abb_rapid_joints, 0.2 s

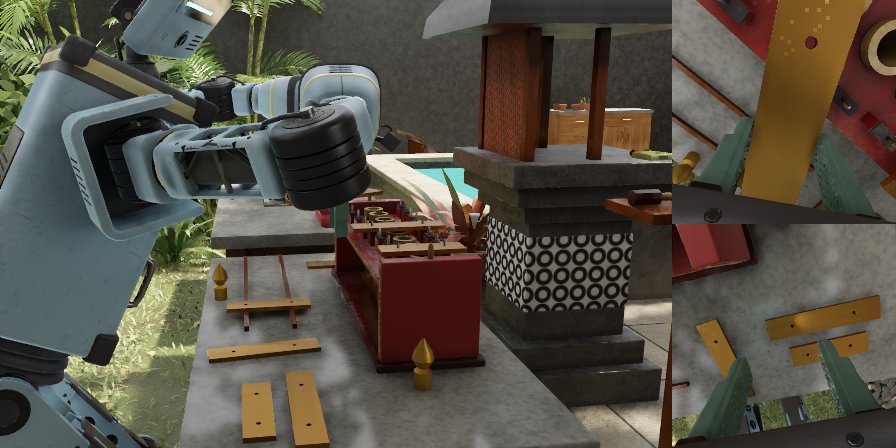R joints 130 74 -83 135 106 -101 84, 346 -308 280, 0 0 -100, -35 -93 0, 54. L joints 130 22 -99 80 103 -88 -115, 569 109 249, 0 -1 -100, 15 -99 1, 48. Torso joints 402. Base. Camera -147 -1200 506, 47 86 -22, 88 -48 -1
T_ROB_R: MoveAbsJ [129.8,73.7,-83.3,135.0,106.1,-100.5,83.7], vmax, fine, tool0;
T_ROB_R: g_MoveTo 53.7;
T_ROB_L: MoveAbsJ [130.4,22.4,-99.4,80.4,103.1,-87.8,-114.7], vmax, fine, tool0;
T_ROB_L: g_MoveTo 47.7;
Set_torso [401.8];
Set_base [0.0,0.0,0.0];

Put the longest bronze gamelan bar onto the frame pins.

T_ROB_R: MoveAbsJ [130.1,73.8,-83.1,135.1,106.5,-100.7,83.9], vmax, fine, tool0;
T_ROB_L: MoveAbsJ [130.1,15.7,-99.0,72.6,103.4,-88.1,-122.2], vmax, fine, tool0;
T_ROB_L: g_MoveTo 37.7;
Set_torso [400.4];
Set_base [-0.1,-0.1,0.0];
